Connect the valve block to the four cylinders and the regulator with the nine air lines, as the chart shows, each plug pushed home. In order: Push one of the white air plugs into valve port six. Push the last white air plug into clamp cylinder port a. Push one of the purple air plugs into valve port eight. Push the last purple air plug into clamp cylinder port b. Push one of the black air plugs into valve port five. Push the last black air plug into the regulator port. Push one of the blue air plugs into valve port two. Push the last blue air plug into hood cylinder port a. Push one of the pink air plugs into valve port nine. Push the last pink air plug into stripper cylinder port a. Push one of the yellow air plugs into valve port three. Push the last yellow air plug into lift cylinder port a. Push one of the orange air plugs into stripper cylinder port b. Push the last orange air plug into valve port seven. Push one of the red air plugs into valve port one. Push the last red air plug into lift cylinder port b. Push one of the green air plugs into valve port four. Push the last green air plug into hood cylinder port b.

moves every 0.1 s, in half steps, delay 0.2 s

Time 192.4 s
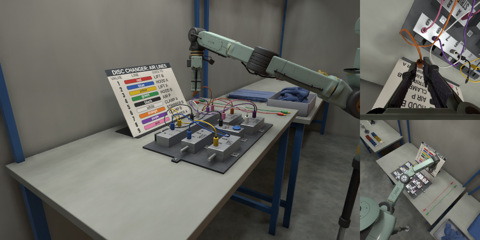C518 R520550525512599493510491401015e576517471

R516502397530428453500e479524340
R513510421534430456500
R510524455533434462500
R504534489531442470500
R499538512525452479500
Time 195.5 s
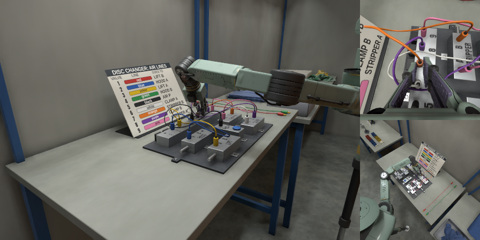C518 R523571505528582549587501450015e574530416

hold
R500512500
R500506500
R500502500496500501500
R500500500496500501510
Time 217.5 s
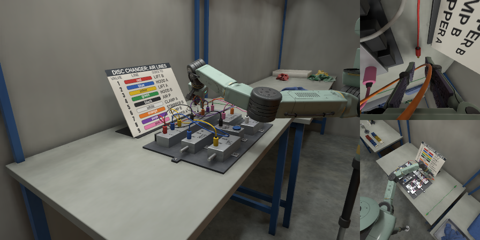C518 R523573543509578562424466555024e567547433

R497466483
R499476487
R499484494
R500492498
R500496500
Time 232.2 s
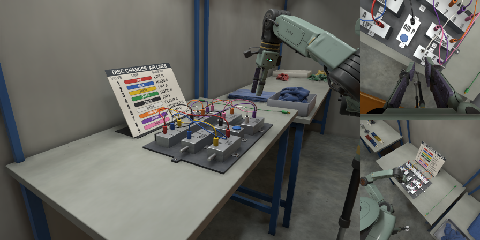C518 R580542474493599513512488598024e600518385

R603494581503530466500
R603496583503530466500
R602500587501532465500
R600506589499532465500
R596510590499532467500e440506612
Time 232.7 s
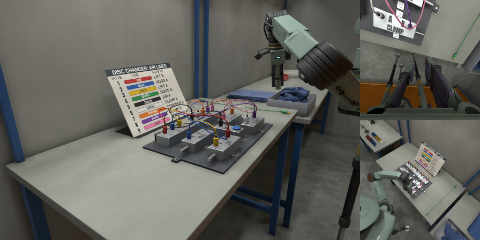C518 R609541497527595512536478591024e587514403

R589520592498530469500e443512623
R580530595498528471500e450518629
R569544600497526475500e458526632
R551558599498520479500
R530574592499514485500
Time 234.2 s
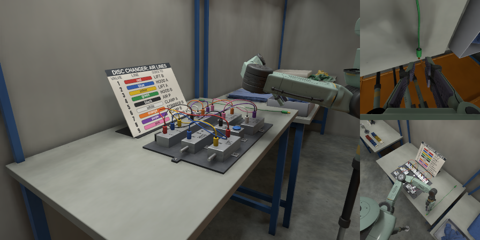C518 R631573546558581494555466576024e570531463

hold
hold
hold
R503518503490506488500
R509538506483512476500
R512550509479512473500
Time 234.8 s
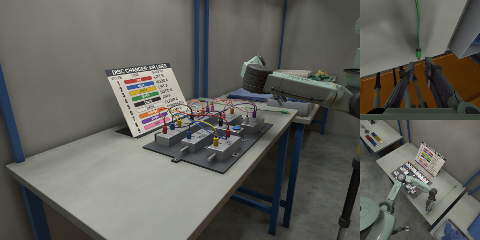C518 R632574546561579492555466576024e570532465

R512548509482510478500
R509536508490506488500
R505526507497502495500
hold
hold
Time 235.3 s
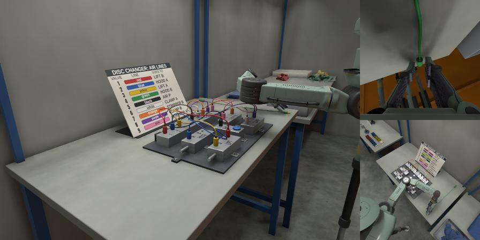C518 R634584549571566477555466576023e570544474

R502504500502500500476
hold
hold
hold
R500502500500500500500
hold
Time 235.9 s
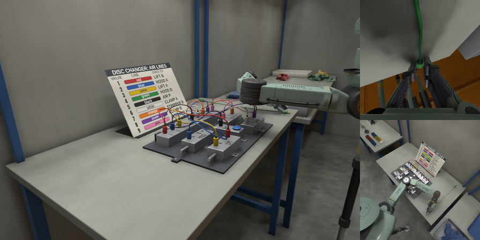C518 R634585549571567478556466576015e570545474

hold
hold
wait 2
R495482495502498502500
R490464490503498505500
R480452488503498507500
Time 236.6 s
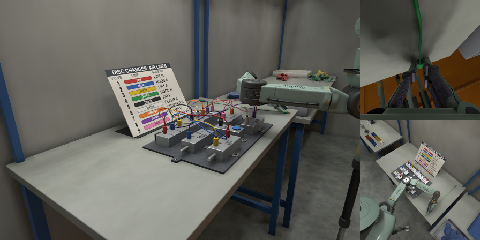C518 R634584548571567478555466576014e570544473

R472454488503498505500
R464458488
R459462489500498500500
R455464490
R449462491500498500500
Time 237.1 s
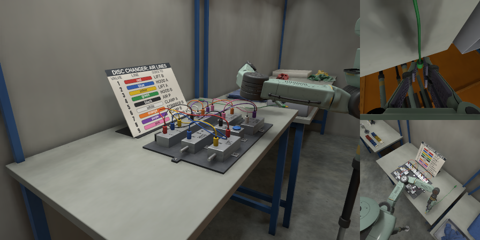C518 R627573545569570481555466576014e569537468

R439454489500496500500
R427448487
R419444485500496500500
R413440484500496502500
R410444479499496504500
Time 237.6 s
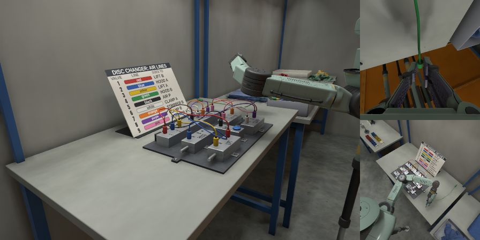C518 R611561543570570483553466578014e569532463

R403446473500494508500
R399452466501492513500
R392456461503488517500e510452471
R393462455502488521500e519430467
R388466450503486525500e528416465
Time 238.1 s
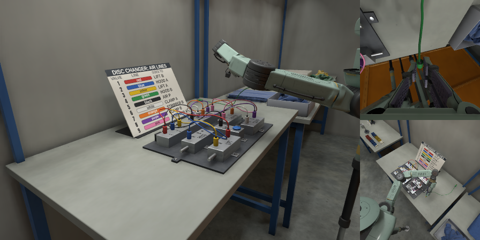C518 R584546535565575489549468581014e571524458

R387472445504486529500e527428467
R383478443504486531500e523448470
R382482440503486533500e518462471
R379484436502484537500
R380488432502484539500
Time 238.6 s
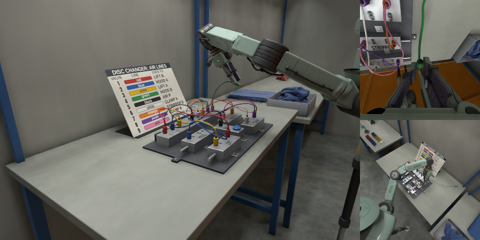C518 R557539522549587498546476586014e576508450

R382492432502486541500
R380492432501486543500
R382494430503488544500
R383504426504488548500e503508437
R389516423505486554500e499524410
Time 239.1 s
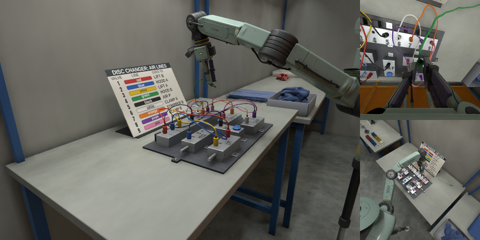C518 R523536503513599506539490591014e579503442

R409534426510486561500e507540369
R438548436513488564500e518558348
R471562445515490564500e523586343
R498570459518492559500e535592354
R514570470518494551500e544576380
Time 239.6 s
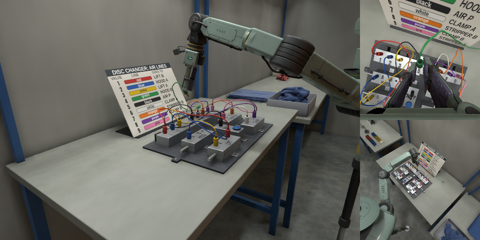C518 R504544487466593511532500595014e581516410

R519558477514494542500e543554413
R516544483510496531500
R510530490506498520500
R505518495504500509500
hold
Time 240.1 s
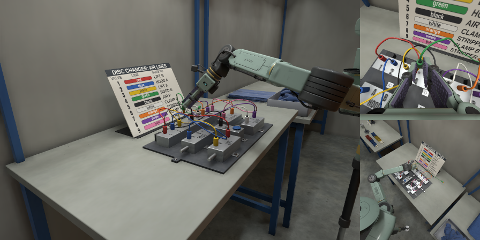C518 R507559480432571519526499596014e591530389

hold
hold
hold
R509514506
R516530514
R514536513
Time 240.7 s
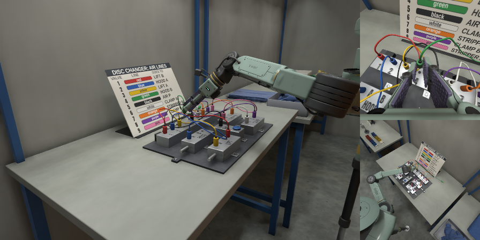C518 R507560480431569520527499596014e591531388

R505530505
R502520500
R499510496
R494504480
R489502463
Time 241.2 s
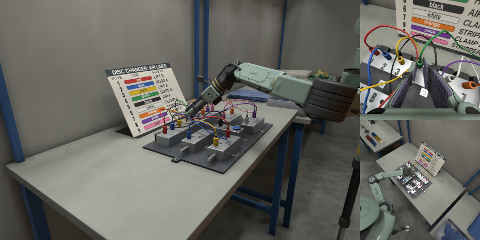C518 R509567481431569520527499596014e590534388

R488500452
R488500459
R496498489
R506498522
R511496535
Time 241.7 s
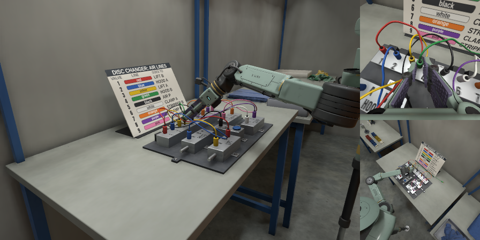C518 R507568473431570520527499596014e595536383

R508496530
R505498517
hold
hold
R500500500
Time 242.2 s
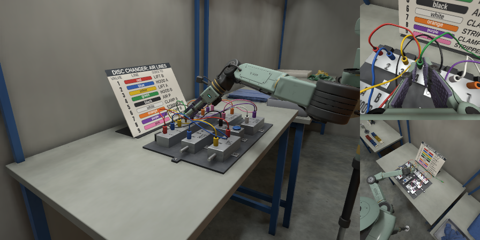C518 R509567479431570520527499596014e592535386

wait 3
R500502502
R500506502
R500512500
R500516500
R500518500
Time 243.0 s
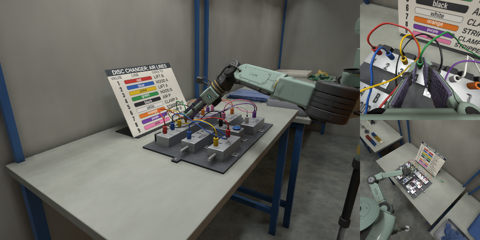C518 R509569479431569520527499596014e591535387

R500522500
R500524500498500498500
R500520500497500487500
R498520500493500474500
R496522501491500467500
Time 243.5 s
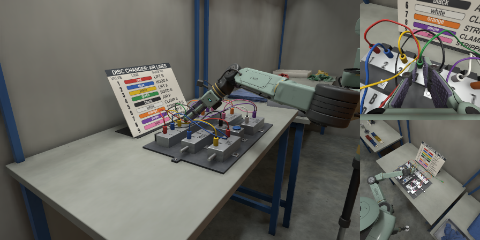C518 R509570479431570520527499596015e591536387

R498516502490500469500
R498520502494500480500
R498524500
hold
R498524500499500494500
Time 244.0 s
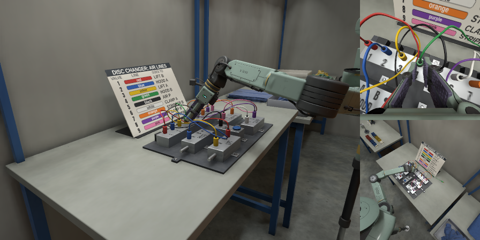C518 R508571479444581516527500596014e587533392

hold
hold
R500514500
R500506500
R500502500
R500500500499500496510
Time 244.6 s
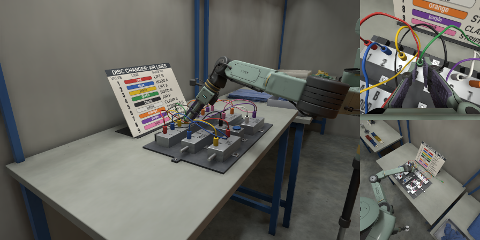C518 R508571479445582516527499596014e587532392

R500500500498500498509
hold
hold
R502496498
R513480497
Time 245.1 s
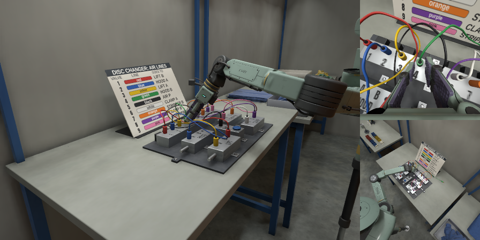C518 R508571479446583515527500596025e587532393

R524458495
R530432494499500494500
R529414498495500483500
R519404506491500467500
R512402521487496454500
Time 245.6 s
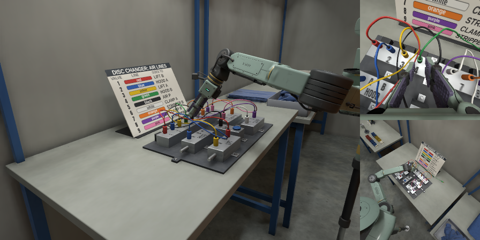C518 R514559478450586514527499596024e589525393

R507414553489484445500
R511428584494470443500
R518456610500454453500
R521482623504444462500
R522500627508438471500
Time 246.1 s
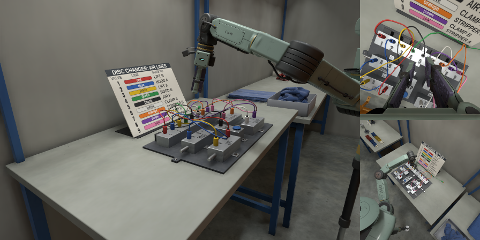C518 R517539493491599504506496600024e578510427

R522508629513436478500
R522512629516436483500
R521518631520438484500
R520524629521442486500
R519530625525444487500
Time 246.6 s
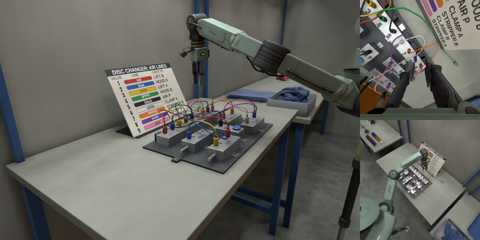C518 R523540527507598516451490586024e574513454

R515542622529450490500
R514554615532456493500
R513570603534466495500
R510580590535474497500
R505580573533484501500
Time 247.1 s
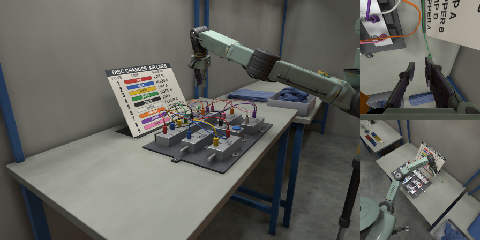C518 R528553557505591541419479555024e571522458

R504572558528490502500
R505560546522494503500
R503548533518496504500
R501534523514498503500
R501522515510498502500
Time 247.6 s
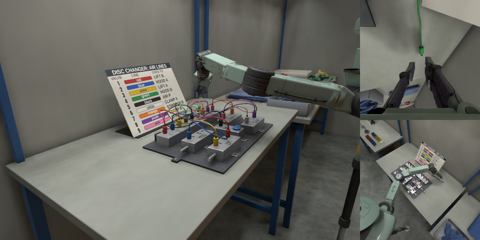C518 R529570572500580560414469541024e568534455

R500510508
hold
hold
hold
hold
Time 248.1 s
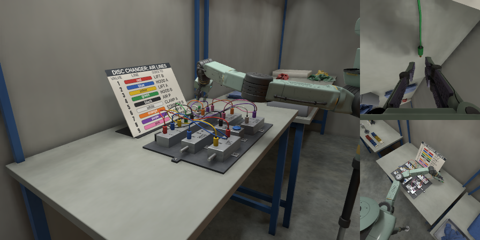C518 R529573574498577563414466539024e567537454

Re502490498
Re507464497
R500500500e510446500
Re514440503
Re517440506
Re518440510
Re520444512
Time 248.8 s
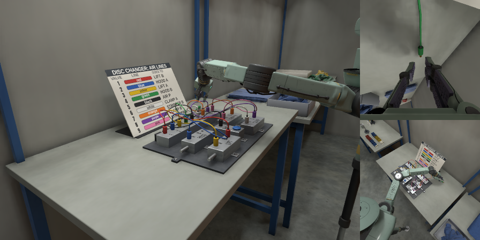C518 R529573574498577563414466539024e570525454

Re516458514
hold
hold
hold
R493520505511504496500
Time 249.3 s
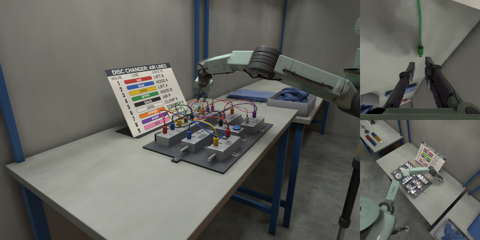C518 R529573574498577563414466539024e573516456

R484540507522508492500
R478552506524508491500
R480544506518506492500
R489534506
R493524505504500499500
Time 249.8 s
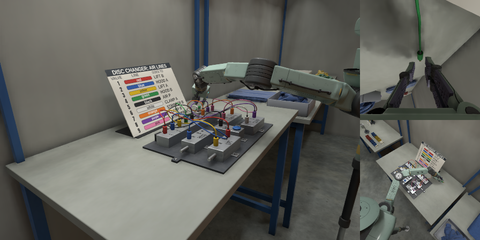C518 R526582576506568573414466538024e568531454

hold
hold
R498506500
R498506500498500500476
hold
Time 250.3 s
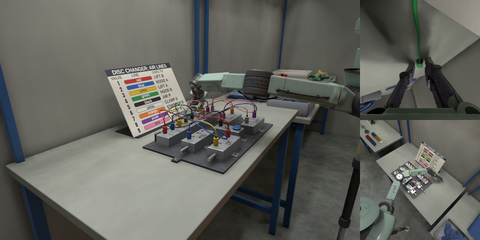C518 R525584576507566575414466538024e568534454

R498504500500500502500
hold
hold
hold
hold
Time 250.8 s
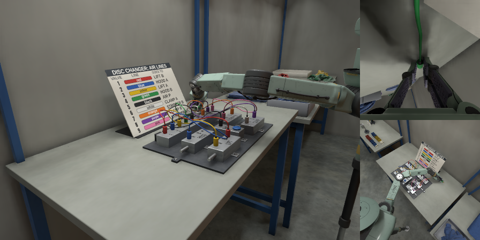C518 R525585576507566575414466538015e568534454

R500502500
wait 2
R505482497
R509460496
R509444498
R506442499
